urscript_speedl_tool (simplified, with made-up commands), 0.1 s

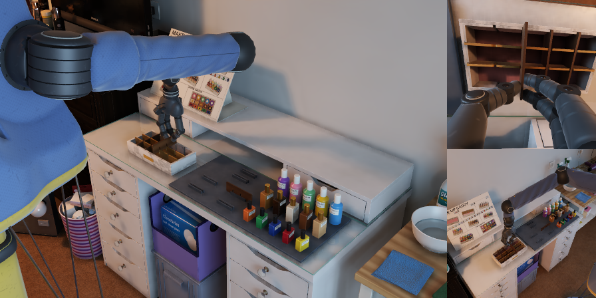R -212 1041 1841, -4 100 4, -72 -6 69, 0, tips 0 -10 176, 15 10 177, -15 10 178. Base. Camera 1136, -1 51 86, 100 1 0

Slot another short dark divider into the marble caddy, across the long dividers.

speedl(in_tool([-0.005, -0.003, 0.015, 0.00, 0.00, 0.00]), a=5)
rq_move(255)
set_thumb([0.000, 0.000, 0.000])
set_index([0.000, 0.000, 0.000])
set_middle([0.000, 0.000, 0.000])
set_base([0.000, 0.000, 0.00])
